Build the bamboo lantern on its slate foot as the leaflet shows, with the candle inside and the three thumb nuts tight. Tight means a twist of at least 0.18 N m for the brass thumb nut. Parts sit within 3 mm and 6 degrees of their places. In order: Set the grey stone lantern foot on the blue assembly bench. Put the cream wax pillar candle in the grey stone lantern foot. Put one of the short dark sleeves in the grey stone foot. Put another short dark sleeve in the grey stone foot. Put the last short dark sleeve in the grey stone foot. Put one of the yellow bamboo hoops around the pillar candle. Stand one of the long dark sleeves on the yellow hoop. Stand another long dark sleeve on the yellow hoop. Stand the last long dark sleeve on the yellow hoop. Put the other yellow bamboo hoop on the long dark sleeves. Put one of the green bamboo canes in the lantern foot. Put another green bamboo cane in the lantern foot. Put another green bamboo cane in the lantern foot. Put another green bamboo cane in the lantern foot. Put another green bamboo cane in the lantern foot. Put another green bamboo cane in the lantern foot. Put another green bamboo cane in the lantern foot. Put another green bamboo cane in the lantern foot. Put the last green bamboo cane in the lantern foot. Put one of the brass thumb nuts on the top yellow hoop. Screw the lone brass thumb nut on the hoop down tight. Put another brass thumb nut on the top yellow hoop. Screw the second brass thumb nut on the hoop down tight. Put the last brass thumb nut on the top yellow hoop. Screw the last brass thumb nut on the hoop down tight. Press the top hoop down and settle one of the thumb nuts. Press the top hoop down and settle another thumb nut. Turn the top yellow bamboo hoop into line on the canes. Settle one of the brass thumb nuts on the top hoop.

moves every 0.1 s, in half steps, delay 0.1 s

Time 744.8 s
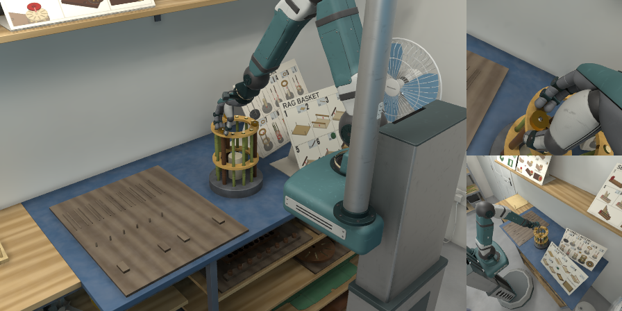C529 R487664599481598491455500589036t515523624i524570625m507576625e551545539

R500496500m499494499
R500498500m499494499
hold
Rm500498500
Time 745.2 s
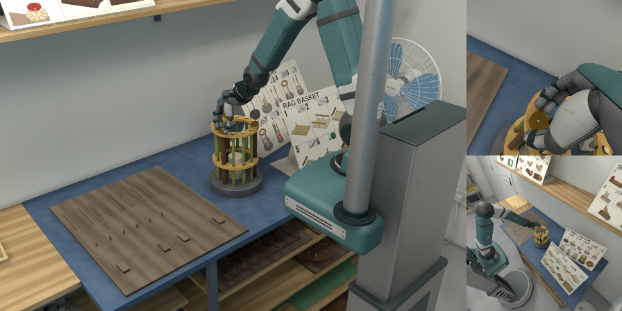C529 R487663599481598491455500589033t515523624i524570625m507572625e551545539

hold
R500500500502496496500
R500500500502492494500
R500498500506488492500
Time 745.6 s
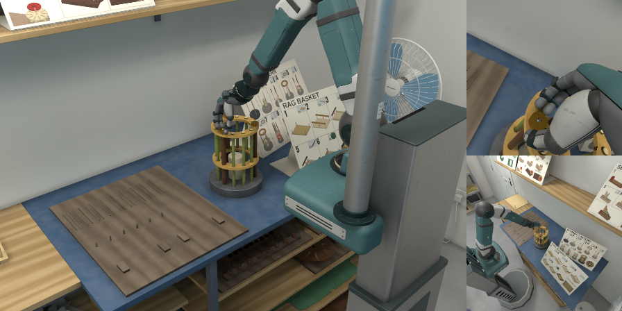C529 R487663600483598491453500588032t515523624i524570625m507571625e551545539

R500498500508482490500
R498500500509478486500
R498500500511474485500
R496500498513472485500
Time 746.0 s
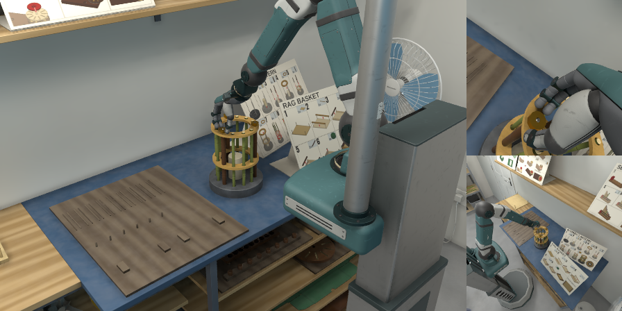C529 R487663600492600495441500581032t515523624i524570625m507570625e551545538

R498498498513472485500
R498500498511472485500
R496502496511474485500
R496504496512476489500
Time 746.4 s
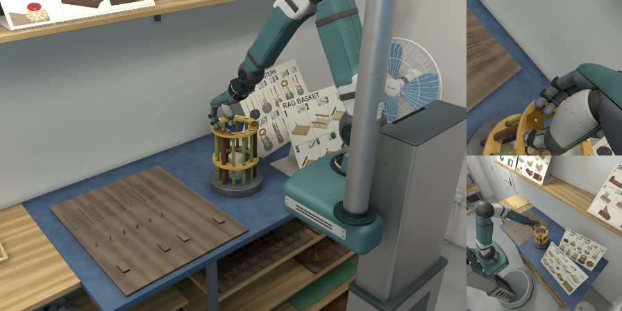C529 R487663600503600504426500567032t515523624i524570625m507570625e551545538

R498506496512480491500
R500506496508484494500
R500504496506490496500
R498502498
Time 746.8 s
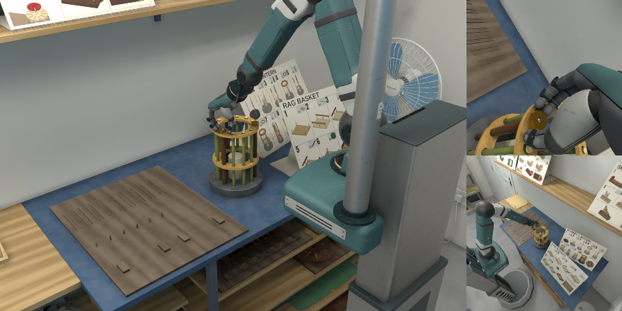C529 R487664599508599512417500556032t515523624i524570625m507570625e550545538

hold
R500500500500500500500
Rt500502500i500498500m500497500
Rt500503500i500497500m500495500
Rt500504500i500497500m500495500
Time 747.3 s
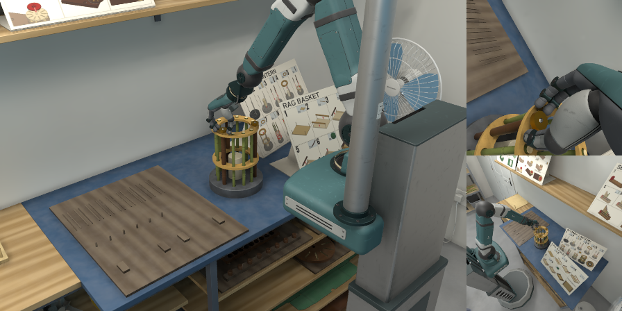C529 R487664599508599513417500555031t515523624i524570625m507570625e550545538

Ri500496500m500495500
Rt500503500m500499500
Rt500503501i500496501
Rt500498500i500496500
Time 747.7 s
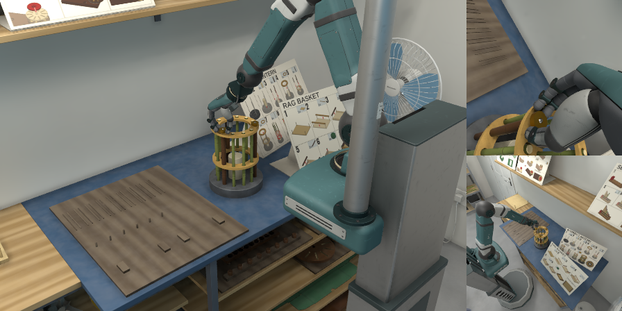C529 R487664599508599513417500555023t516527624i524566625m507566626e550545538

Ri500496500
Ri500494500
Rt500503500i500499500m500498500
Rt500509499i499497499m500496499
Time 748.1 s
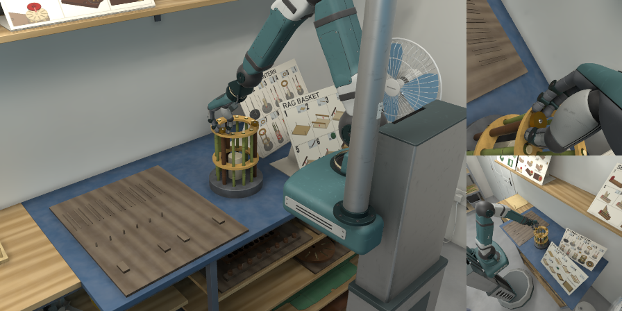C529 R487664599508599513417500555023t515526624i524562626m507566626e550545538

Rt501515496i499495497m500493497
Rt501515496i499493497m499492497
Rt501514496i499492498m499491497
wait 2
Rt500514496m500492497
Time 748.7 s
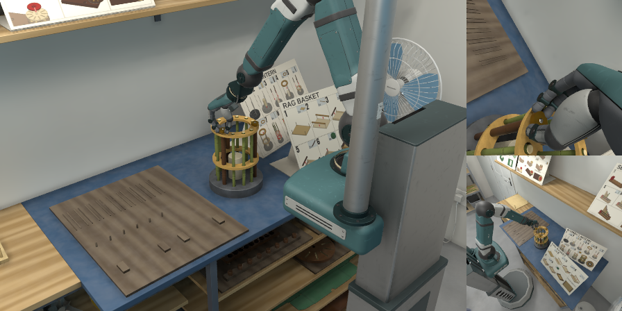C529 R487664599508599513417500555017t516530624i524561625m506564625e550545538

Rt500516495i498492497m500491496
R502500502498502500500t501527490i498487495m500486494
R502502502498504500500t503535484i497483492m499482491
R502502502496508504500
R502500504492514506500t502535484i496482493m499481491
R502500506488520509500
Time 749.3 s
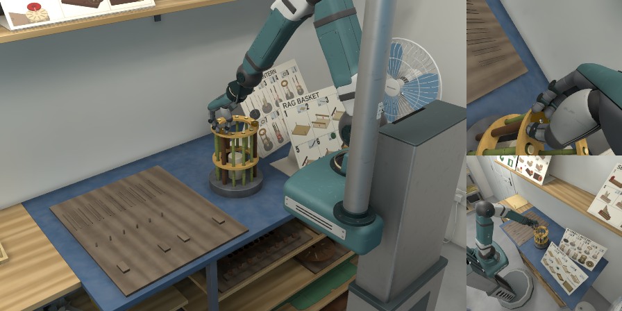C529 R487664599507599511418500558014t517532623i524559624m505564625e550545538

R504500506486524511500
R504500506487528513500
R506500506485532515500
R506500506485534517500
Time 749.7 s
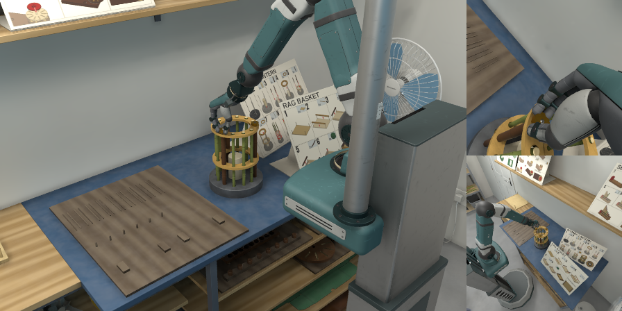C529 R486664599501600501429500570014t515532624i522558625m505564625e550545539

R506500506487534519500i498485493
R508500506487532519500
R508500506489528517500
R506500506493520512500i498487495m500479491
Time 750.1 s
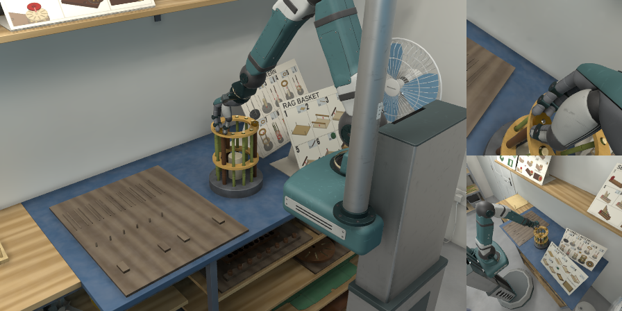C529 R486664599487599493447500585014t510532623i522557624m505565625e550545539

Rt510535484
hold
hold
R502500502500500500500t512535483i498487494m499478490
hold
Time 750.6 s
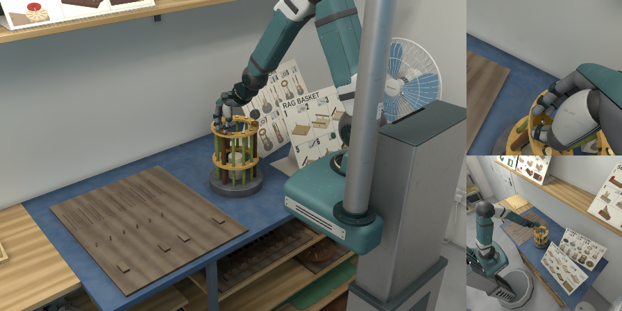C529 R486664599481598491454499589014t509532623i522556625m507566625e551545539

hold
hold
hold
R500500500500500500500t513535483m495478490
hold
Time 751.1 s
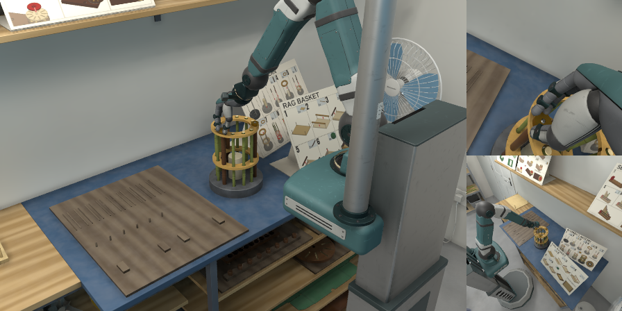C529 R486664599482598491453499588014t510532623i523556625m510565625e551545539

hold
Rt503530485i498488495m499476489
Rt497516492i498487495m500488495
Rt497515491
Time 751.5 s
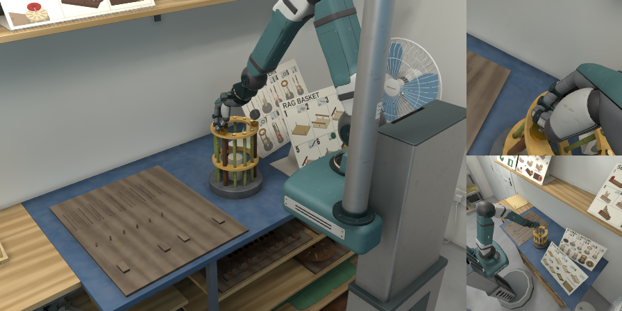C529 R485664599481598491453499588000t523550617i522555624m506553621e550545539

Rt497515490i498484494m497490496
Rm500489494
Rt498507494i501486495m501492496
Rt497490502i504500500m501504500
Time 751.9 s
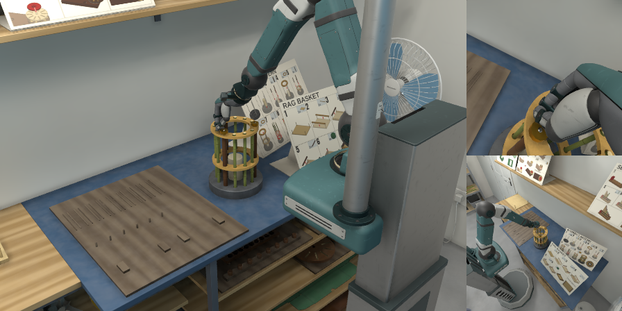C529 R485664600481598491453499588000t520551617i519557625m505553622e550545539

R506500496t496474505i503513502m500514502
Rt495470506i502516502m500517503
Rt495468507i501514501
Rt494469507i501506500
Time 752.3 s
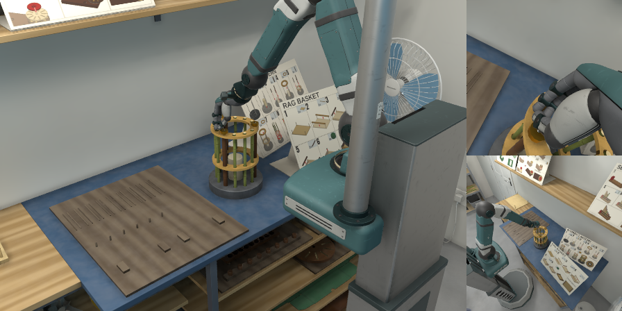C529 R486663600481598492453498588007t519543617i523567627m507565624e551545539

Rt495472506
Rt495474505i500499499
hold
Rt495478504
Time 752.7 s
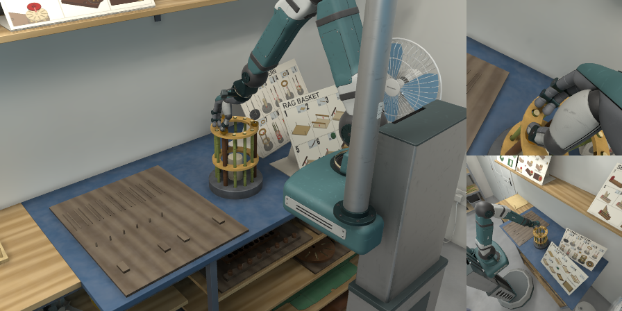C529 R485662600481598492453498588026t517530621i524572627m507571626e551545538

Rt495480504
hold
Ri500499500
Rt495480504
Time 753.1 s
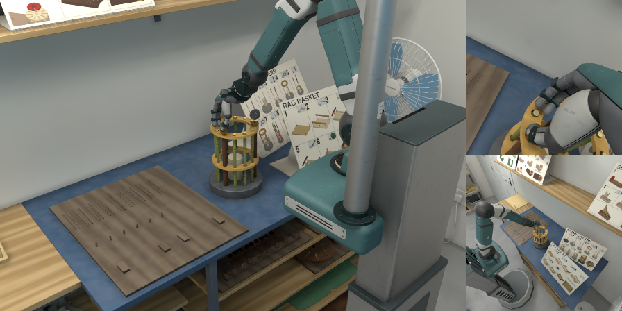C529 R486662600481598492453499588026t517530622i524571626m507571626e551545538

Rt495479504
R508516494t495478503
R508512496498502498500t495476502
R508506496t494474501
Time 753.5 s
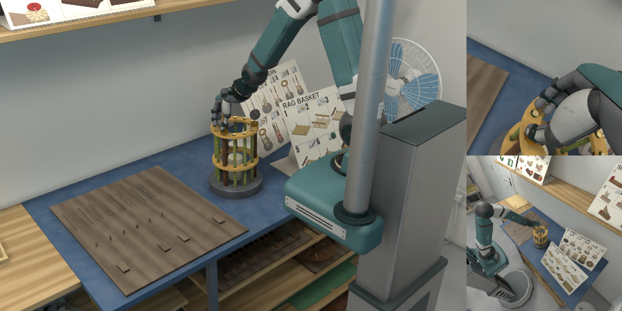C529 R486661600481598491454499589025t517530624i523571626m507571626e552545538

R508500494t494474501
R506496496t496486500
R500486500t502509499
R500484500t503516499
